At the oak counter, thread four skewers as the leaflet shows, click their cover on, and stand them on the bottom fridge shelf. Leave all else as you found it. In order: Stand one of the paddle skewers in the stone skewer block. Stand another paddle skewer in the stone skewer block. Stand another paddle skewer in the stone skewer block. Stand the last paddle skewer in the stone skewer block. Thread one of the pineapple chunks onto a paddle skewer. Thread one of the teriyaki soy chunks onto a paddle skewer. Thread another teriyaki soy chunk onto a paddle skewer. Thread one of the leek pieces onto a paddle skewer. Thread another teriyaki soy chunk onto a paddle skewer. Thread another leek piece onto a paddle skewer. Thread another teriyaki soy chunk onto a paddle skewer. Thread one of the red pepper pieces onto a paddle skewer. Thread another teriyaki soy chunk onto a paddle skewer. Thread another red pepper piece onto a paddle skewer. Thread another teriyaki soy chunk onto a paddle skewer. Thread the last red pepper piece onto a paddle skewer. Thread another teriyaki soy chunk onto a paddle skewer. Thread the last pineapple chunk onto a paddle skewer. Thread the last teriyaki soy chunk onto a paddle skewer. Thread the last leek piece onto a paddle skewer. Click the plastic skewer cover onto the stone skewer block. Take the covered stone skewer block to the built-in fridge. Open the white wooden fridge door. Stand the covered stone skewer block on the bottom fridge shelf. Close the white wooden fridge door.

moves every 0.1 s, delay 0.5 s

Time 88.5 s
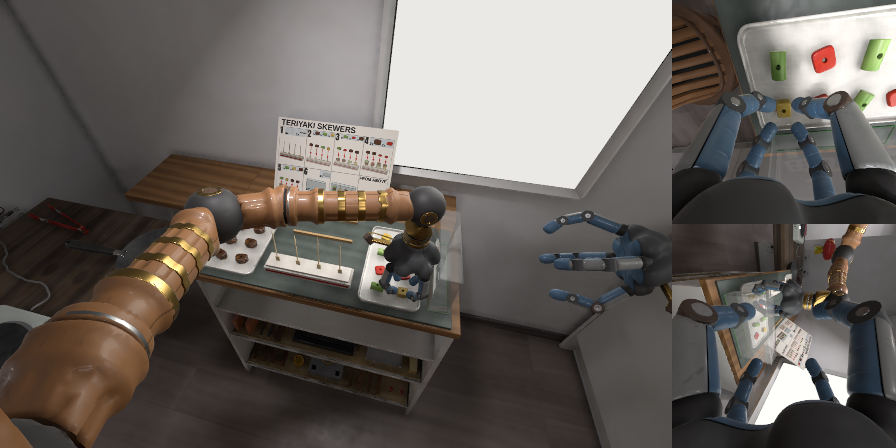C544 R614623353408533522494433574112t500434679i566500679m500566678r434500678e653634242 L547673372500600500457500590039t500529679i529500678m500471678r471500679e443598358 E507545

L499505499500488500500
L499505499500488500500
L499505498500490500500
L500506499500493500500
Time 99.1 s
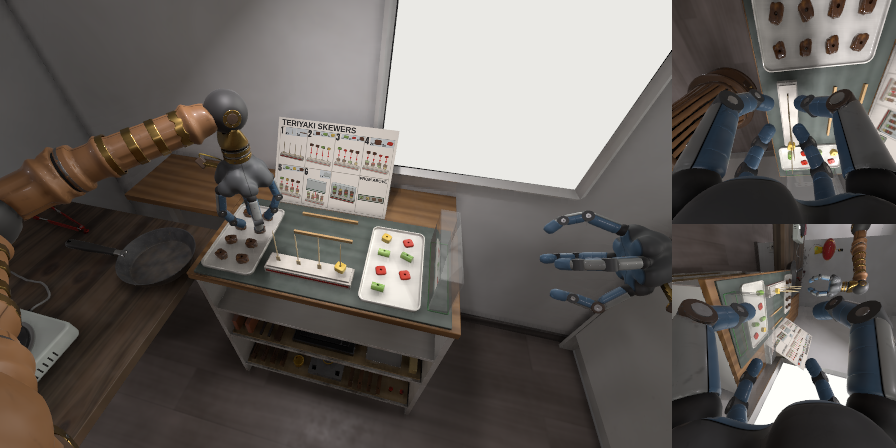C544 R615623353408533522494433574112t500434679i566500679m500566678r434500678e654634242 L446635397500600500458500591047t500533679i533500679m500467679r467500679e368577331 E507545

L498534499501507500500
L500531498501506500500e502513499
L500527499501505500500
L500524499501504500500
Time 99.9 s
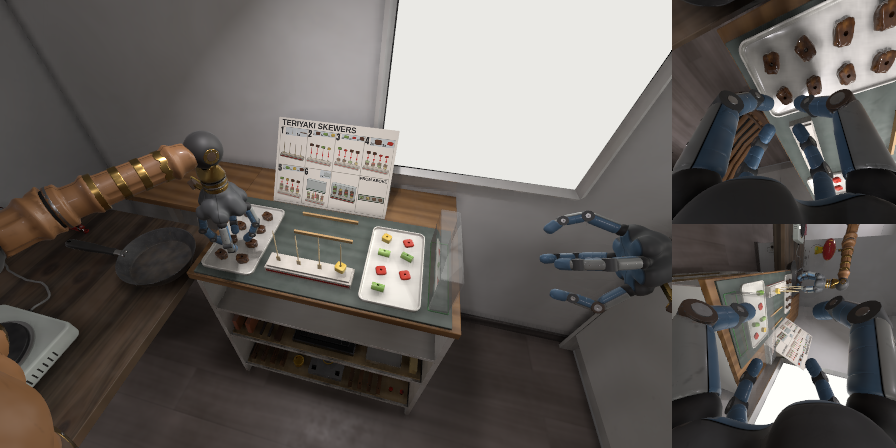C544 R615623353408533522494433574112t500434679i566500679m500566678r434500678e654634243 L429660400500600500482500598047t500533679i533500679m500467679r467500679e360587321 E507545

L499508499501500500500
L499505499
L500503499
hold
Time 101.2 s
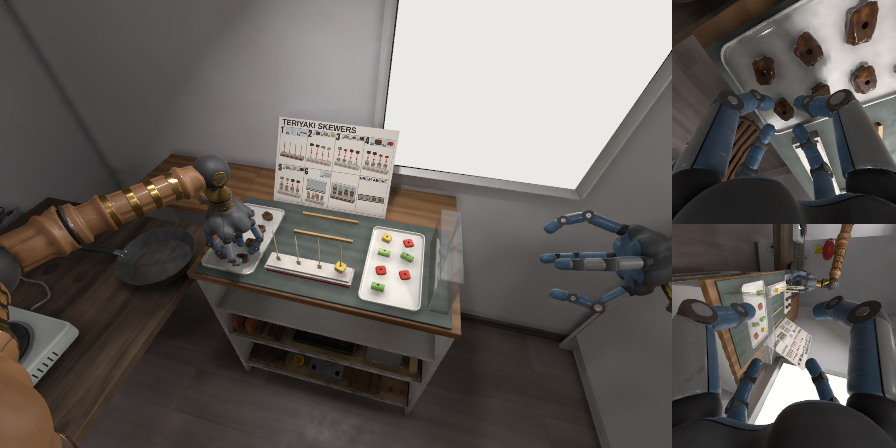C544 R615623353408533522494433574112t500434679i566500679m500566678r434500678e654634243 L430673400500600500485500599047t500533679i533500679m500467679r467500679e362595320 E507545

L500506499e502500502
L499503499
L499500499
hold
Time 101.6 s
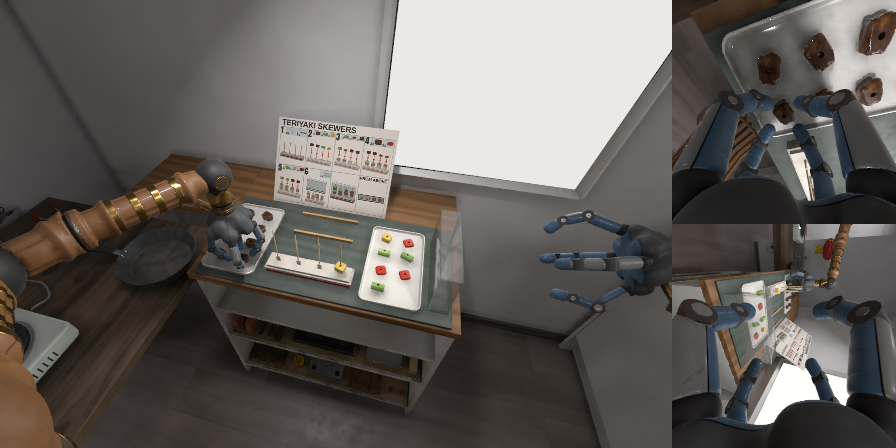C544 R615623353408533522494433574112t500434679i566500679m500566678r434500678e654634243 L430677400500600500473500596047t500533679i533500679m500467679r467500679e363598320 E507545

hold
hold
hold
hold
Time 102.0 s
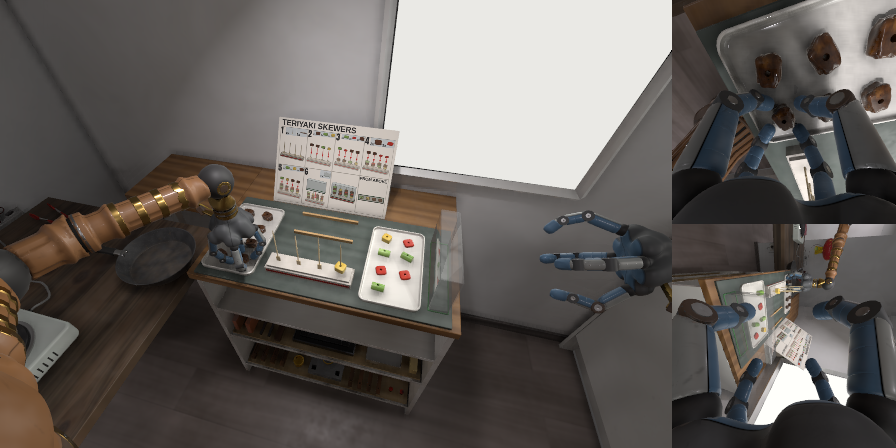C544 R615623353408533522494433574112t500434679i566500679m500566678r434500678e654634243 L430680400500600500471500596047t500533679i533500679m500467679r467500679e363599320 E507545

L500500500
Lt500501499
hold
Lt500501500
hold
Lt500496500i495500500m500505500r505500500
Lt500490500i489500500m500511500r511500500
Lt500488500i488500500m500511500r512500500
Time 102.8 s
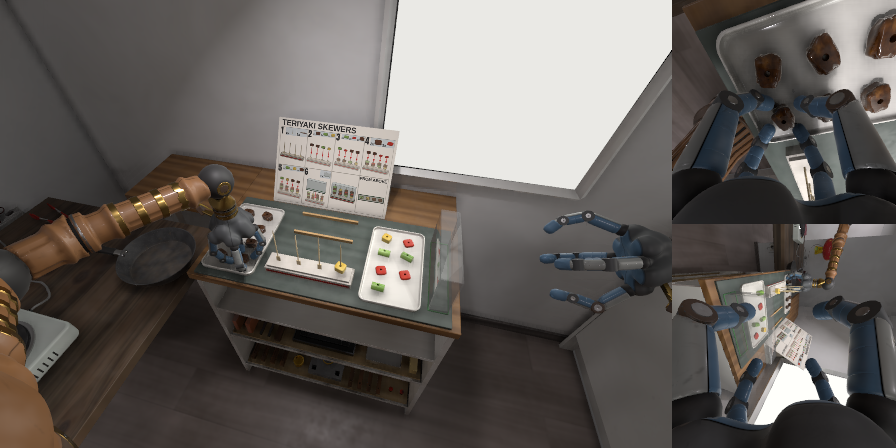C544 R615623353408533522494433574112t500434679i566500679m500566678r434500678e654634243 L430680400500600500471500596047t500533679i533500679m500467679r467500679e363599320 E507545

Lt500489500i488500500m500512500r512500500
Lt500488500i500500499m500503500r500500499
Lt500499499i493500497m500504498r507500497
Lt500497496i488500493m500509494r512500493
Lt500495494i483501492m500515492r517501492
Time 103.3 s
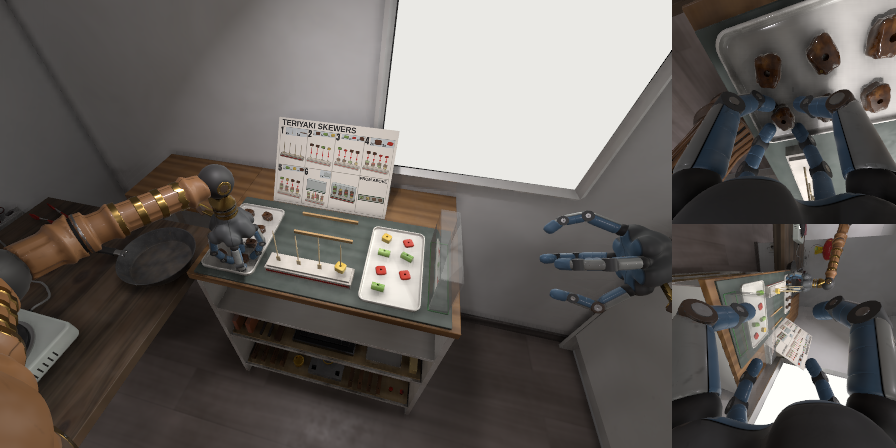C544 R615623353408533522494433574112t500434679i566500679m500566678r434500678e654634243 L430680400500600500471500596040t500530679i529500679m500470679r471500679e363599320 E507545

Lt500492495i484500492
Lm500513494r515499493
L499497499i485499493
L499490499
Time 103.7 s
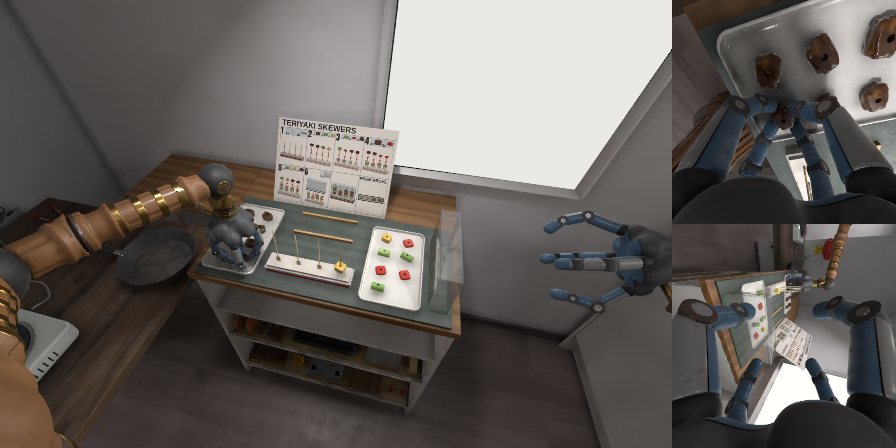C544 R615623354408533522494433574112t500434679i566500679m500566678r434500678e654634243 L430680400500600500471500596028t500521681i527499680m500474681r473499680e363599321 E507545

L500479499t500493497
L500468499
L500460498500501500500
L500453499e497475506
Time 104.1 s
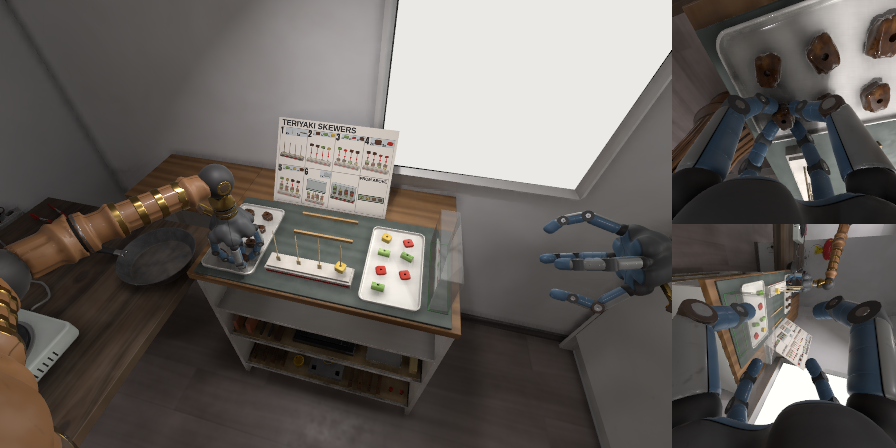C544 R615623354408533522494433574112t500434679i566500679m500566678r434500678e654634243 L430680400500600500471500596027t500523678i526501680m500476679r474500680e363599320 E507545

L505451499500501500500e500473509
L512451498500502500500e504474512
L521456496
L529464494499501500500
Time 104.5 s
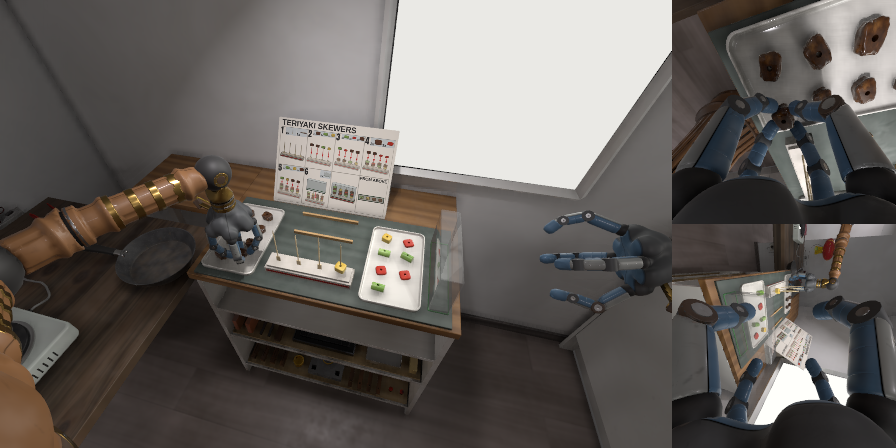C544 R615623353408533522494433574112t500434679i566500679m500566678r434500678e654634242 L430672400500600500471500596027t500523678i526501680m500476679r474500680e362595320 E507545

L535472494t500493496i485498493m499513493
L534479494499501500500
L530484495e518491518
L526487495500501500500e514491514
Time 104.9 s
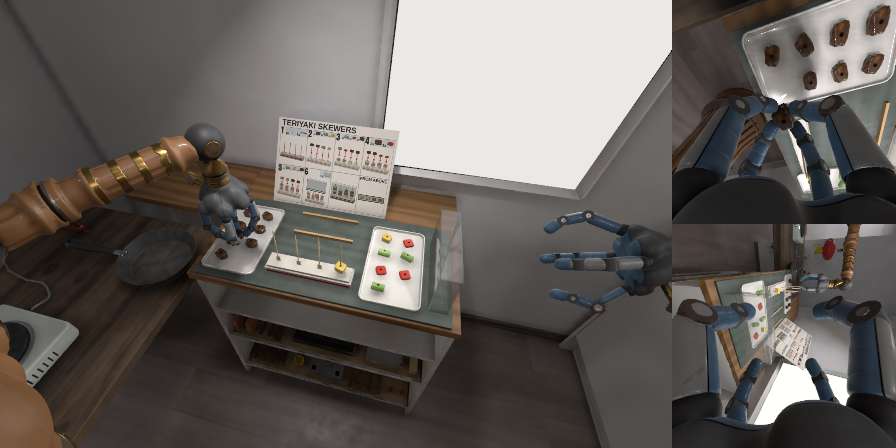C544 R615623353408533522494433574112t500434679i566500679m500566678r434500678e654634243 L433651400500600501474499596027t500523679i526501680m500476679r474500680e361584323 E507545

L521488495e514493513
L515491496500501499500e510496509
L511494498
L506496498
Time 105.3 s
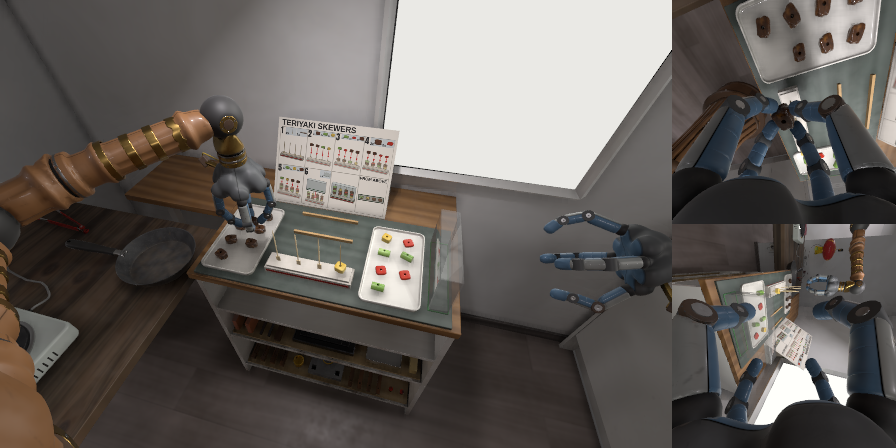C544 R615623353408533522494433574112t500434679i566500679m500566678r434500678e654634243 L447638398500600500475500597027t500522678i526500680m500476679r474500680e367578331 E507545

L503498498
hold
L499499499
hold
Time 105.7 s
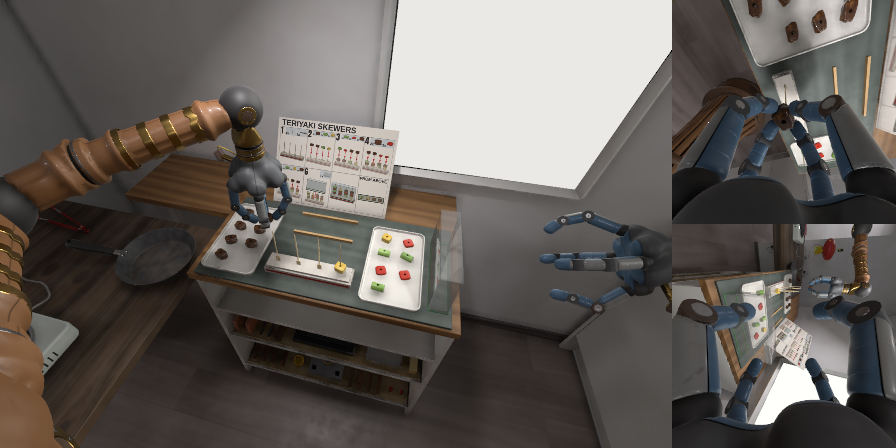C544 R615623353408533522494433574112t500434679i566500679m500566678r434500678e654634242 L457633396500600500476500597027t500522678i526500680m500476679r474500680e372575336 E507545

hold
hold
L499506499
L499513499
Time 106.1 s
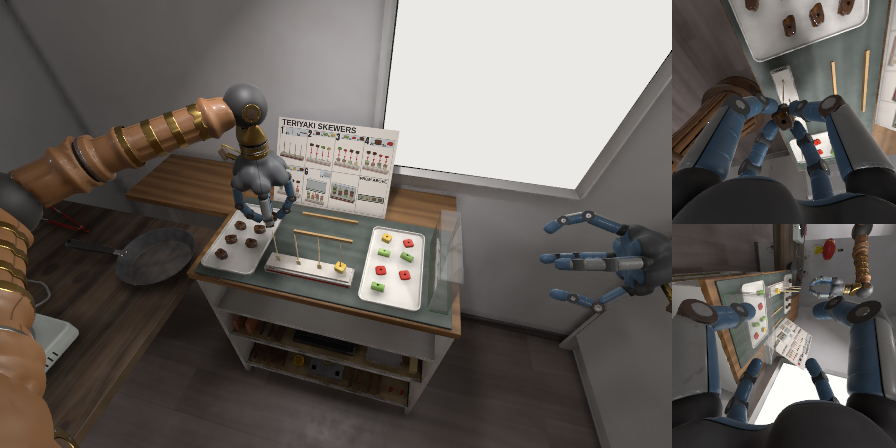C544 R615623353408533522494433574112t500434679i566500679m500566678r434500678e654634242 L459632396500600500476500597027t500522678i526500680m500476679r474500680e373575337 E507545

L499515499
L498513499
L498511499
L499509499m498513493
L499509499
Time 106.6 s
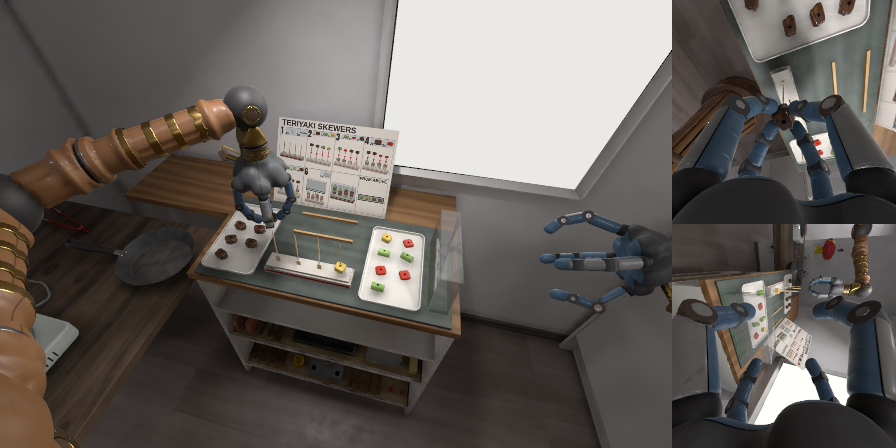C544 R615623353408533522494433574112t500434679i566500679m500566678r434500678e654634243 L459634396500600500476500597027t500522678i526500680m500476679r474500680e373575337 E507545

L499509499
L499509499
L499510499
L499515499e501505500
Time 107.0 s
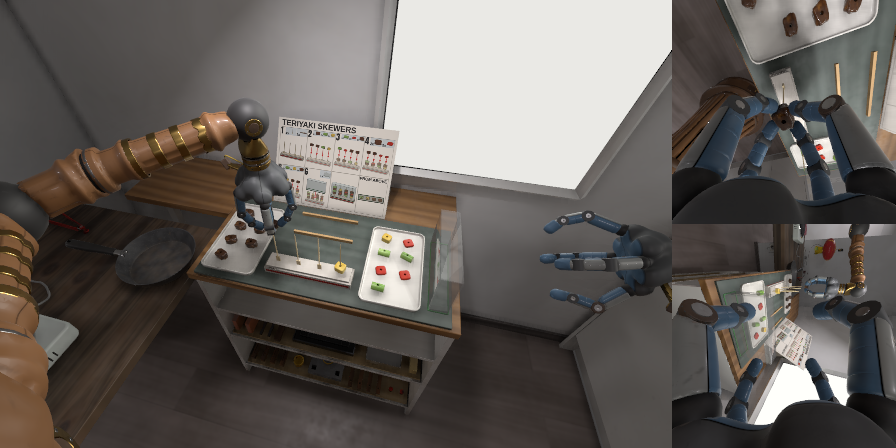C544 R615623353408533522494433574112t500434679i566500679m500566678r434500678e654634242 L459640396500600500476500597027t500522678i526500680m500476679r474500680e373579336 E507545

L499522499
L499529499
L499533499
L499531499
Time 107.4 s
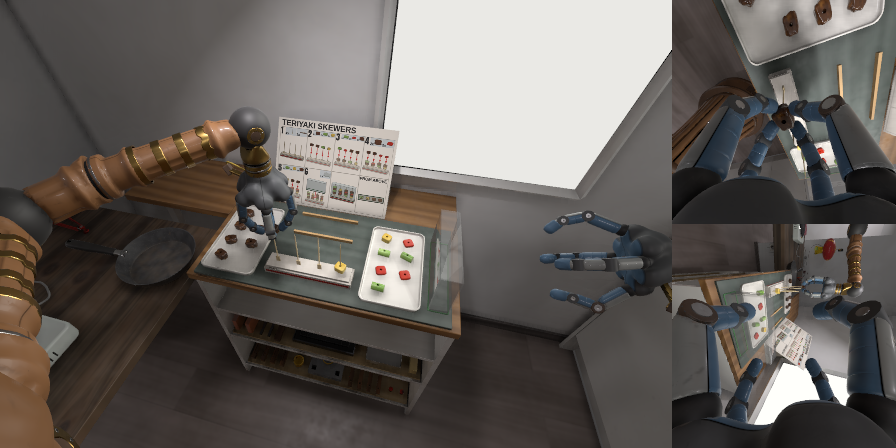C544 R615623353408533522494433574112t500434679i566500679m500566678r434500678e654634242 L459644396500600500476500597027t500522678i526500680m500476679r474500680e373582336 E507545

L499528499
L499522499
L499516499e503507500
L499510499e502501501
